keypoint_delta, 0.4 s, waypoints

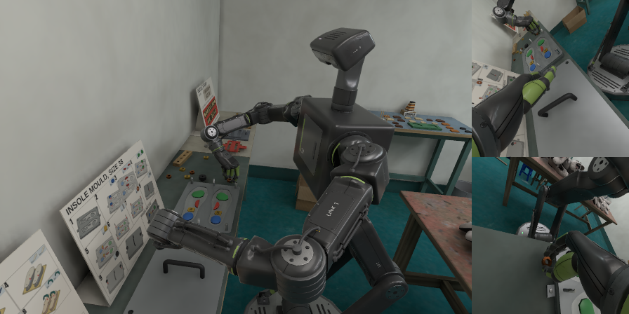R 9 661 1139, 1 100 0, 86 -1 -52, 18, tips 14 28 124, 24 60 126, 6 61 125, -10 40 63, -22 40 57. L -103 617 610, 0 100 1, -12 1 -99, 0, tips 65 -95 79, 23 -80 105, 5 -84 111, -13 -78 106, -31 -68 91. Base. Camera 699, 2 44 90, 100 -5 0

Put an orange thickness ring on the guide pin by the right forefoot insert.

R523455455513500494485500505t500504499i499497498m500500500r500500500l500500500 L501500500t501499500i500501500m500499499r500500500l500500500 B500500500
